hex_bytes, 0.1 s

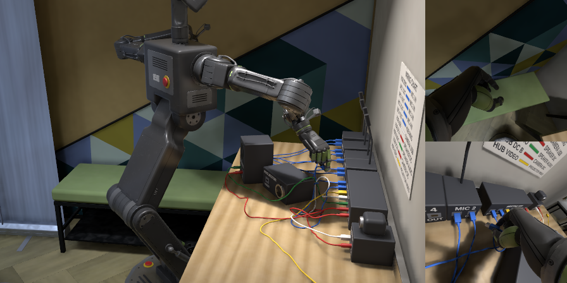R 394 716 1665, 13 99 1, 57 -7 -82, 0, tips 20 53 118, 14 75 125, 7 45 63, -10 42 56, -22 42 51. L -9 502 2403, 50 84 -23, -8 -22 -97, 10, tips 15 -29 124, 15 -64 125, 6 -44 74, -10 -41 66, -21 -39 60. Base. Camera 794, 0 35 94, 100 0 0

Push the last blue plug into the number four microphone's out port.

8527938107FE81B79BFFF800800800800800800800800800800800800800800800800800800800800800E64800800800800800800800800800800800800800800800800800800
